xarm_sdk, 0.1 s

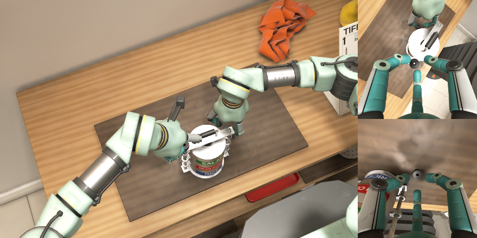R 501 0 72, 0 0 -100, -39 -92 0, 36, tips 0 -26 147, 23 13 147, -23 13 147. L 440 165 228, 12 -47 -87, -44 -81 38, 32, tips 0 24 147, 21 -12 147, -21 -12 146. Base. Camera 61 313 1205, 41 -15 -90, -39 -92 -3
right.set_servo_cartesian([500.5, -0.4, 72.3, 179.9, -0.1, -23.1])
right.set_gripper_position(216)
right.move_thumb(0.0, -25.6, 146.6)
right.move_index(22.8, 13.3, 147.0)
right.move_middle(-22.7, 13.0, 146.7)
left.set_servo_cartesian([440.1, 164.7, 228.5, 156.4, -17.8, -20.8])
left.set_gripper_position(189)
left.move_thumb(0.0, 23.7, 146.6)
left.move_index(20.8, -11.7, 146.7)
left.move_middle(-20.5, -12.1, 146.4)
base.move(0.0, 0.0, 0.0)

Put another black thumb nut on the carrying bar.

right.set_servo_cartesian([500.7, -0.9, 72.3, 180.0, -0.2, -23.2])
right.set_gripper_position(215)
right.move_thumb(0.0, -25.7, 146.6)
right.move_index(22.7, 13.2, 147.0)
right.move_middle(-22.6, 12.9, 146.7)
left.set_servo_cartesian([440.3, 165.0, 234.9, 148.0, -16.6, -9.8])
left.set_gripper_position(191)
left.move_thumb(0.0, 23.2, 146.7)
left.move_index(20.1, -12.5, 146.9)
left.move_middle(-20.5, -12.2, 146.3)
base.move(0.0, -0.1, 0.0)
